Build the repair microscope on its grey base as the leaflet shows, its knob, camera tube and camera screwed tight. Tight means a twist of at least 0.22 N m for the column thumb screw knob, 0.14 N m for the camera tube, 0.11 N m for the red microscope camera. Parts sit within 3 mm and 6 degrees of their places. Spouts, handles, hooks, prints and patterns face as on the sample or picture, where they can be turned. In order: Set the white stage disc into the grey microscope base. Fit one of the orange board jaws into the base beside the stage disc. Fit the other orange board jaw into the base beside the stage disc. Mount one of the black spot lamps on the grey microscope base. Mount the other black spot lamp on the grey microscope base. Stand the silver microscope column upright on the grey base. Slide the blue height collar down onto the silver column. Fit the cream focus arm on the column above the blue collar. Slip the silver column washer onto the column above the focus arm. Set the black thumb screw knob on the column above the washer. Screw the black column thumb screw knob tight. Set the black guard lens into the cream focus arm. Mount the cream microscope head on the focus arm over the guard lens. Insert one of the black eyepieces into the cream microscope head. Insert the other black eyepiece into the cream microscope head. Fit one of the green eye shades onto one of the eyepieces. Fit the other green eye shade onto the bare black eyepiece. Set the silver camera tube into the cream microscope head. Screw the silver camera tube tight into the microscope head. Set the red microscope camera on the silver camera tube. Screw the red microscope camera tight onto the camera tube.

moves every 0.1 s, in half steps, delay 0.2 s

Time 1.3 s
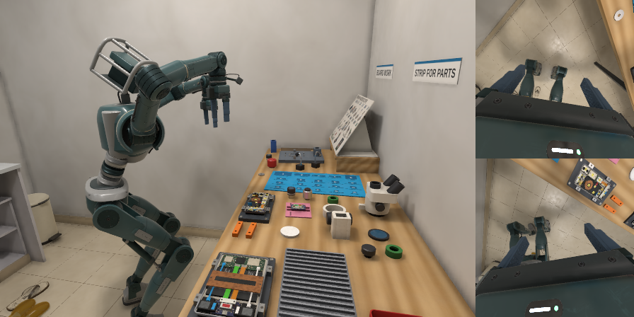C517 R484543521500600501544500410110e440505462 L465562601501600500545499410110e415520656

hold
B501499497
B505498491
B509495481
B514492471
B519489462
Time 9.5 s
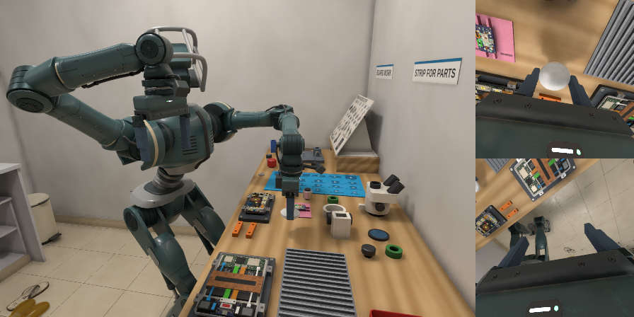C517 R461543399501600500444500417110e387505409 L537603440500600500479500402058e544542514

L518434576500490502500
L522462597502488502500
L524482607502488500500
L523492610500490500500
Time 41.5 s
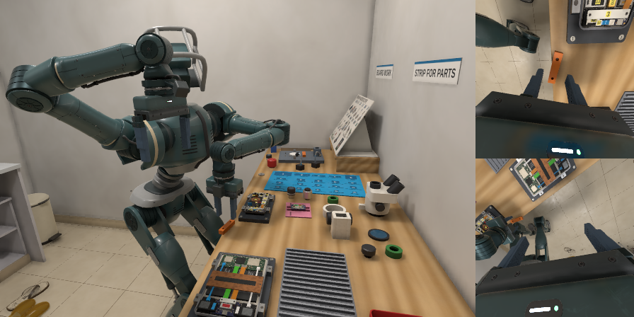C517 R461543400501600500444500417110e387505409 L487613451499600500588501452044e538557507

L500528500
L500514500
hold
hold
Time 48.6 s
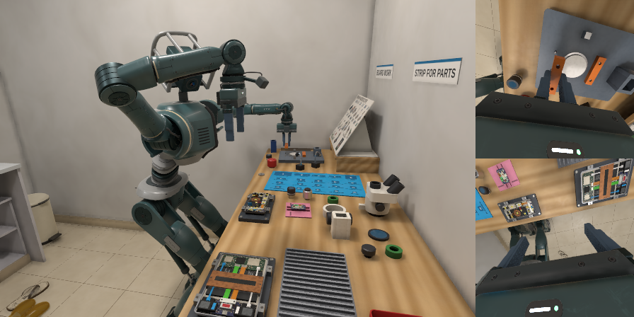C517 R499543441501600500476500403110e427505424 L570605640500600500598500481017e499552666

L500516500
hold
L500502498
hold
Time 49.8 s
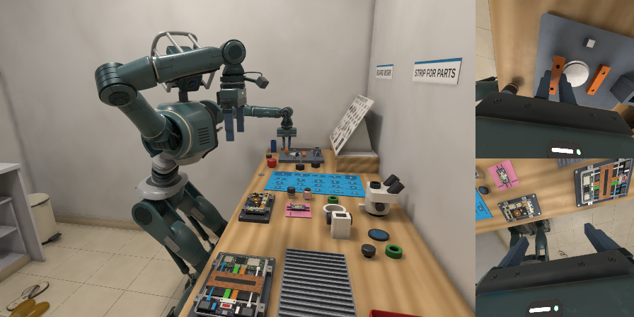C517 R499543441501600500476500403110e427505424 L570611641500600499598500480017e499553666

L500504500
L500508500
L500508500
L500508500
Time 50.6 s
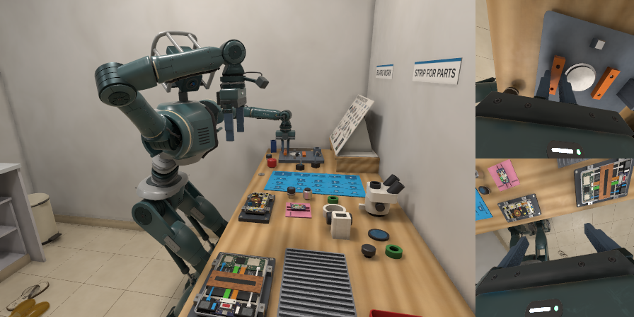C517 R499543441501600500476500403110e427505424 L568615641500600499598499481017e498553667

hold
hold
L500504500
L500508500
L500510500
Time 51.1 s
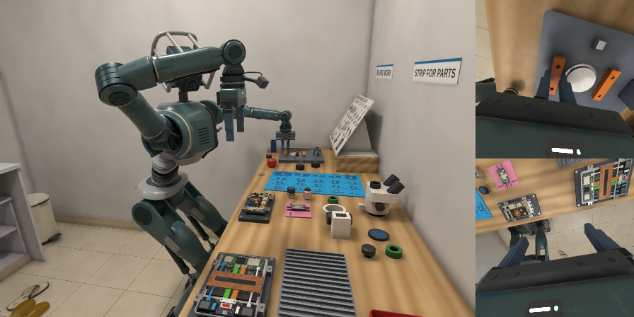C517 R499543441501600500476500403110e427505424 L568615641500600499598499481017e498553667

L500508500
L500506500
L500502500500500500510
hold
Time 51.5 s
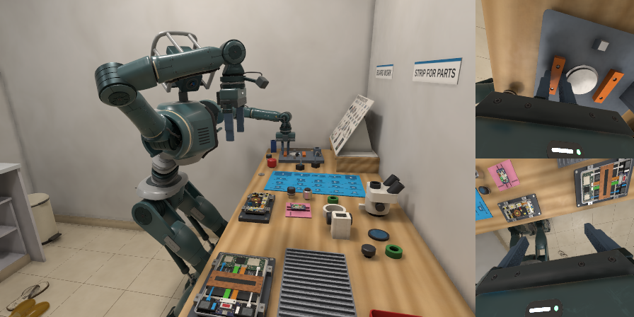C517 R499543441501600500476500403110e427505424 L568617641500600499598499481017e498554667

L500500500
hold
hold
hold
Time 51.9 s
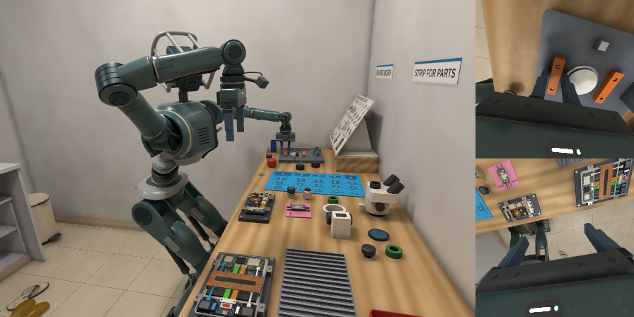C517 R499543441501600500476500403110e427505424 L568617641500600499598500481027e498554667

hold
L500480498
L501460496500498500531
L512450479500488500500
L526454460500478500500
L541464442502472500500e551492471
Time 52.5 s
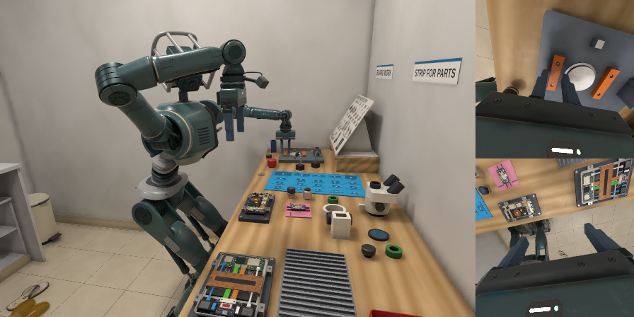C517 R499543441501600500476500403110e427505424 L568613641500600499598499481029e498553667

L546474435502468500500
L549478431500464500500
L549482431500464500500
L548482429500464500500
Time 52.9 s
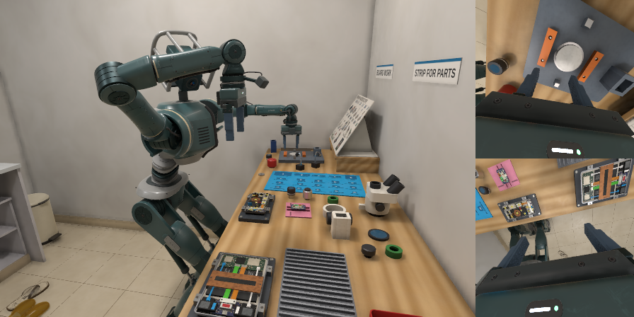C517 R499543441501600500476500403110e427504424 L576605630501600500600499500058e507552661

L546480429500464500500
L547480431500464500500
Re500500502 L549480431502464500500e552486436
L549480431502464500500
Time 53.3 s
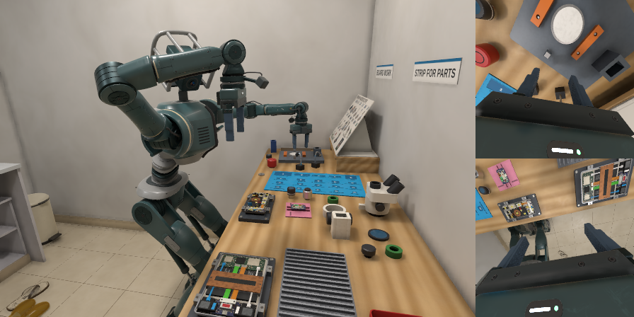C517 R499543441500600500476500403110e427504424 L586601615500600499596500527058e520552650

L547480433500466498500
L536486448500474498500
L524490466500482500500
L514494481500490500500
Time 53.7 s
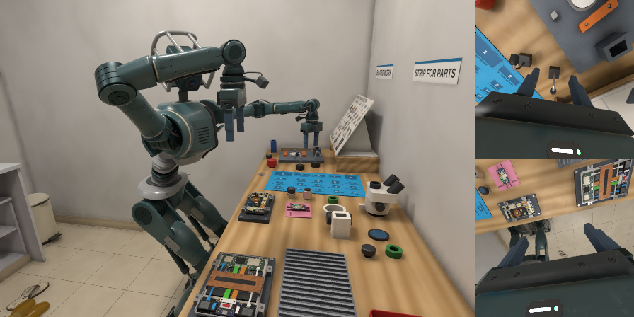C517 R499543441501600500476500403110e427504424 L596597601500600500586500551058e530549636

L508498490500494500500
L505498495
hold
hold
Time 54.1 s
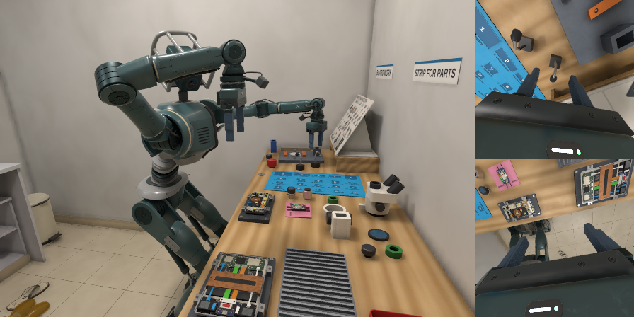C517 R499543441501600500476500403110e427504424 L600595595500600500581500559058e534549630

hold
L502520500500500498500
L504540499
L504556499
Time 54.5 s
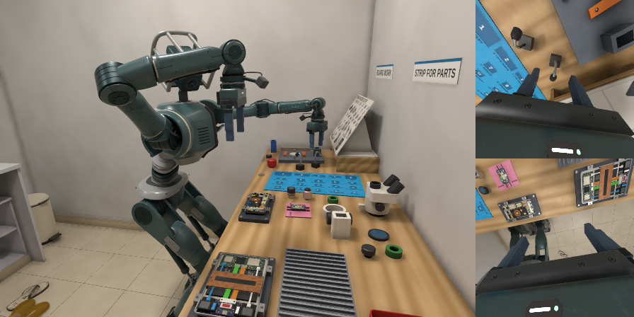C517 R499543441501600500476500403110e427504424 L600595595500600500581500559058e534548629

L502560500
L500562500
L500560500
L500554500
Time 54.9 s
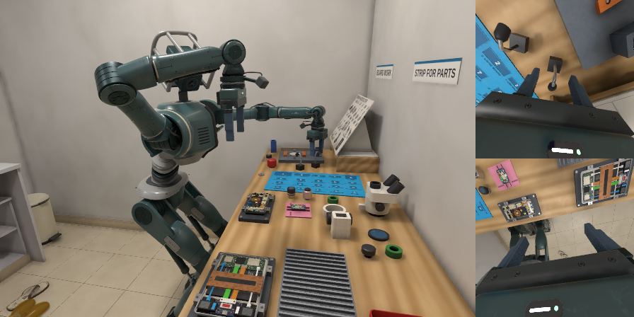C517 R499543441501600500476500403110e427504424 L601607595500600500581500559058e534553630

L500546500
L500534500
L500526500
hold
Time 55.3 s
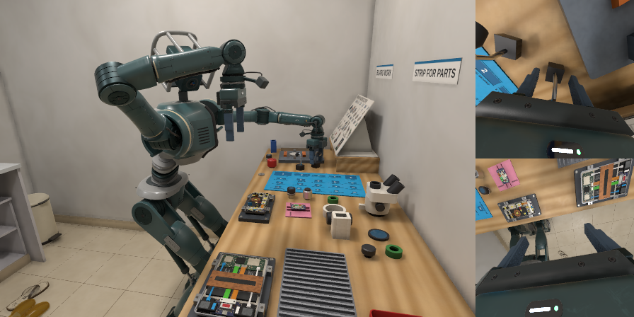C517 R499543441501600500476500403110e427504424 L601618595500600500581500559058e534558629

L500504498
hold
hold
hold
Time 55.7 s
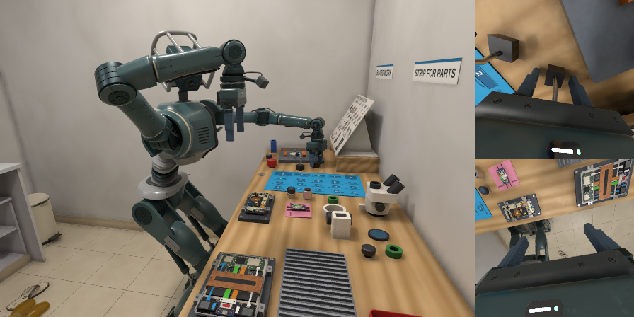C517 R499543441501600500476500403110e427504424 L601620595501600500581500559058e534559629

hold
L500500500500500500460
L500500500500500500460
L500500502500500500460
L500500500500500500460
L500500500500500500466
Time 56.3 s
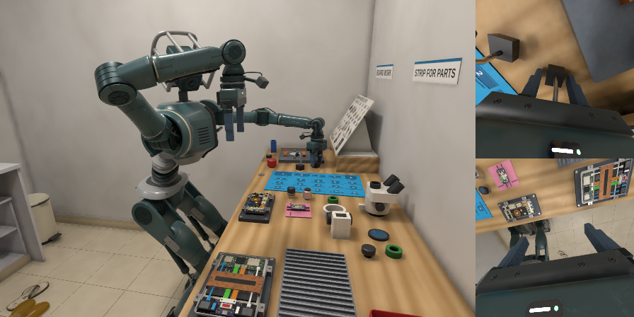C517 R499543441501600500476500403110e427504424 L601620595501600500581500559044e534559629

hold
hold
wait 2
L500482500
L500460502
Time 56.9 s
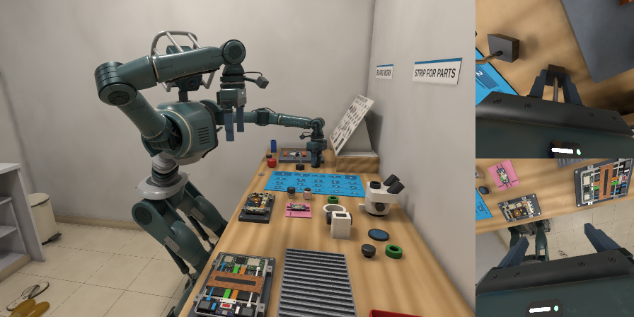C517 R499543441501600500476500403110e427504424 L601620595501600500581500559032e534559629

L499438513500508498500
L494434528500516500500
L486452558500526500500
L478476582500532500500
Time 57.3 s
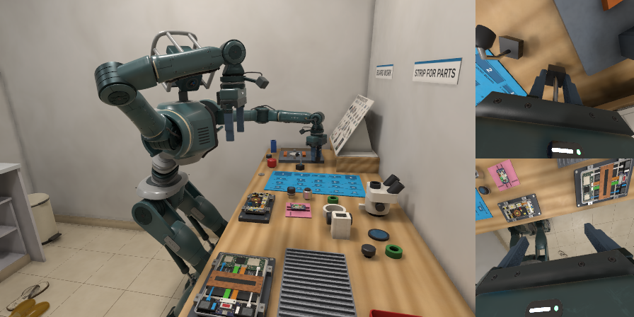C517 R499543441501600500476500403110e427504424 L601611597501600500583499556032e533556630

L475492597500536500500
L473496598500538502500
L473500598500538502500
L474500599500538500500
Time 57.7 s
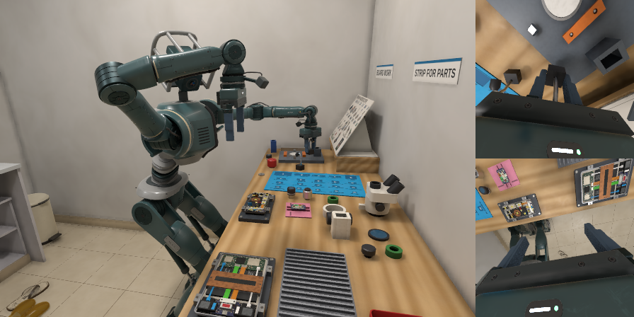C517 R499543441501600500476500403110e427504424 L596606614501600500594499535032e527553641

L474500599500538500500
L474500599500538500500
L474500599500536502500
L475500595500534502500
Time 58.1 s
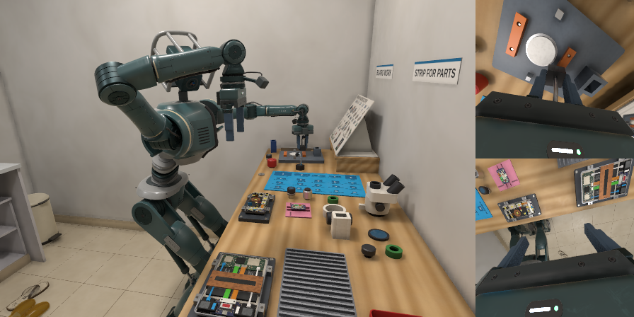C517 R499543441501600500476500403110e427504424 L590606635501600499600499507032e518553652

L481500574500528500500
L487500548500520500500
L493498526502512500500
L497498513
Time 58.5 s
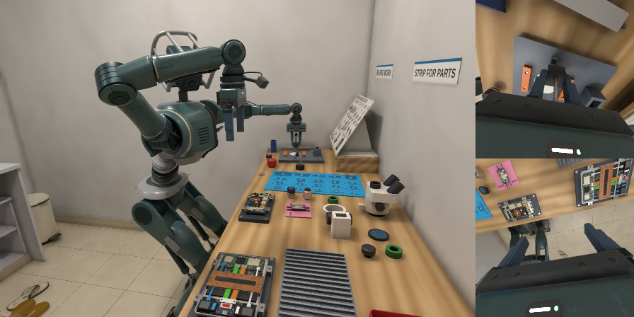C517 R499543441501600500476500403110e427504424 L586606652501600499599499485032e511553659

L499500506500502500500
L501500504
hold
hold
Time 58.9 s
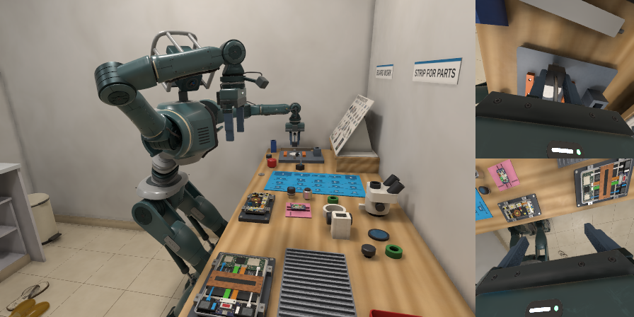C517 R499543441501600500476500403110e427504424 L585606655501600500598499481032e509553660

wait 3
L500512500
L500524500502500500500
L500524500
L498516500
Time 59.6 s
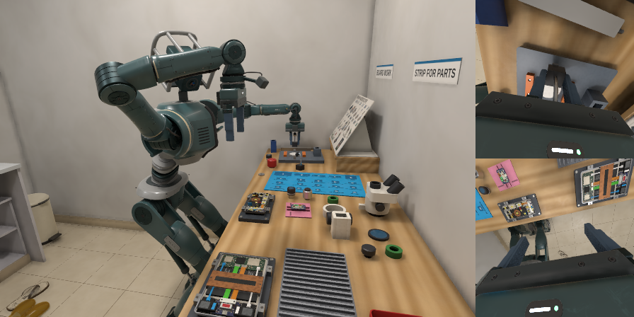C517 R499543441501600500476500403110e427504424 L585607655501600500598499481032e510553660

L500510500
L500510500
L500510500
L500510500
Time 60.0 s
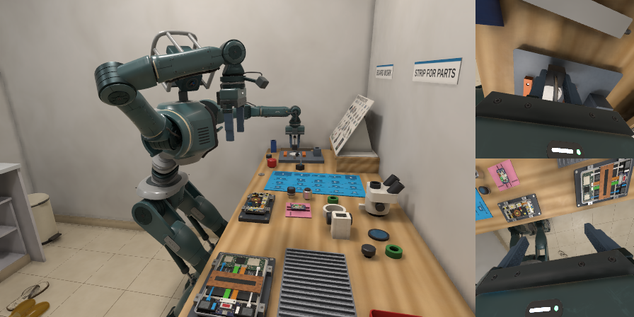C517 R499543441501600500476500403110e427504424 L585611655501600500598499481032e509554660

hold
hold
L500506500
hold
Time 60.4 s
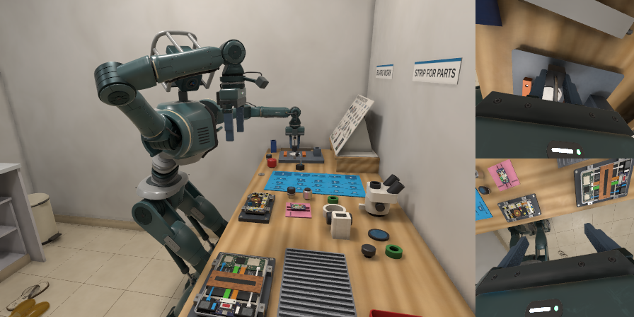C517 R499543441501600500476500403110e427504424 L585612655501600500598499481032e510554659

hold
L500512500
L500518500
L500524500
L500526500
L500526500
L500524500
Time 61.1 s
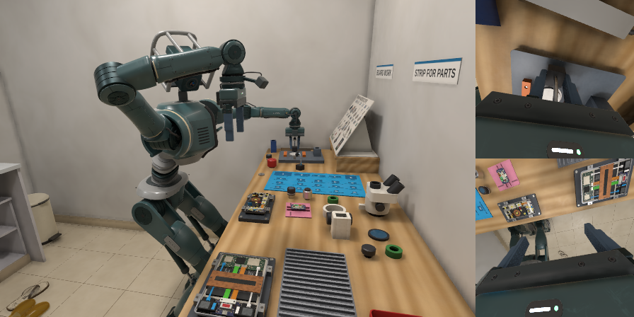C517 R499543441501600500476500403110e427504424 L585614655501600500598499481032e510555659

L500520500
hold
hold
L500512500
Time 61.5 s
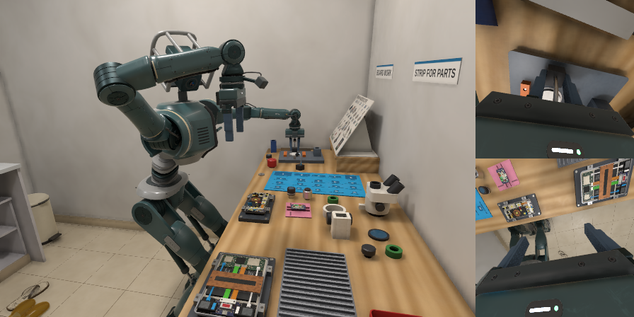C517 R499543441501600500476501403110e427504424 L585615655501600500598499481032e510555659

L500504500500502500510
L500502500
L500500500
hold
hold
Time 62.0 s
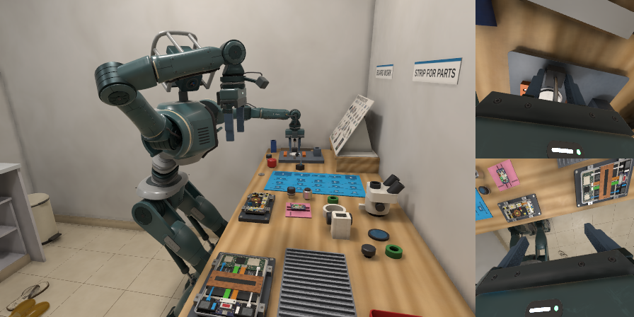C517 R499543441500600500476500403110e427504424 L585616655501600500598499481042e509555660

hold
L500480500500498500500
L500458500
L500432498
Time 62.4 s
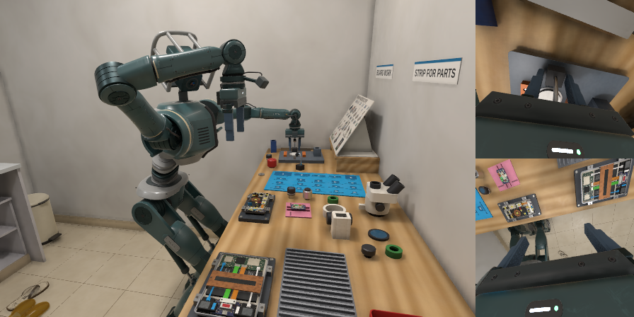C517 R499543441501600500476500403110e427504424 L585615655501600500598499481042e509555660

L499418494500498502516
L496426472500490502500
Re500500502 L494446444500482500500e504480497
L491472418500474500500
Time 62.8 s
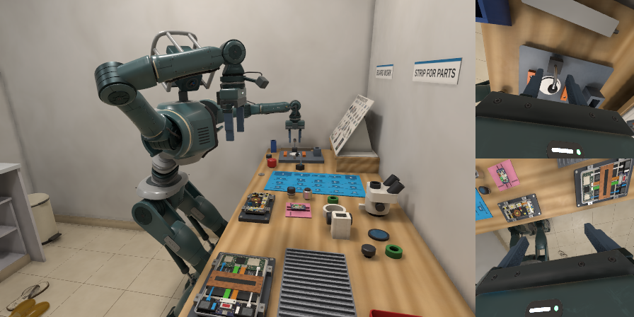C517 R499543441501600500476500403110e427504424 L585600654501600500599499483049e509552660

L490490404500468500500
L490500396500466500500
L490502396498466500500
L489502396498466500500
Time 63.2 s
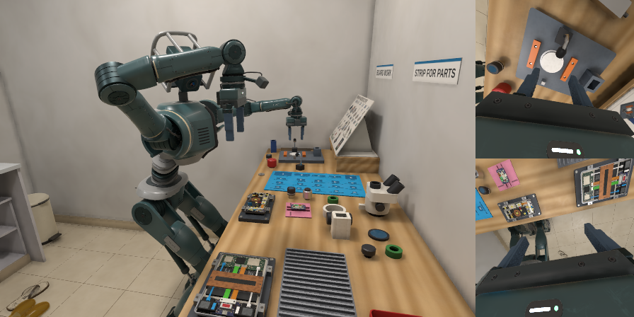C517 R499543441500600500476500403110e427504424 L583595637501600501600499503058e511550659

L489502396498466500500
L490500396500464500500
L491500398500464500500
Re500502500 L491500398498466500500e537494460
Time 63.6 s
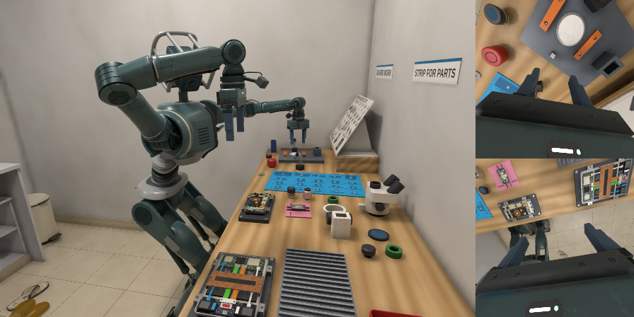C517 R499543441501600500476500403110e427504424 L581595615501600500596499527058e516550654

L490500404498468500500
L493498428500474500500
L494500452500484500500
L497500474498492500500
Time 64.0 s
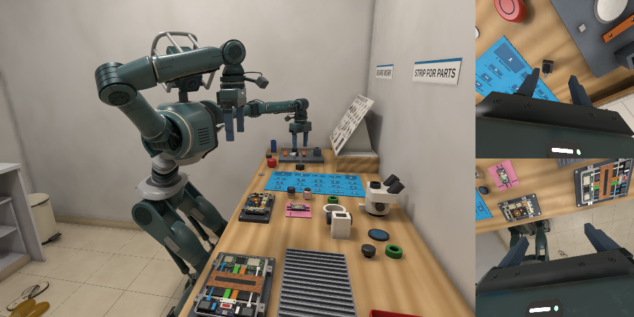C517 R499543441501600500476500403110e427504424 L579595594501600500587500549058e524550646

L499500486498496500500
L501500494
L500502498500498500500
hold
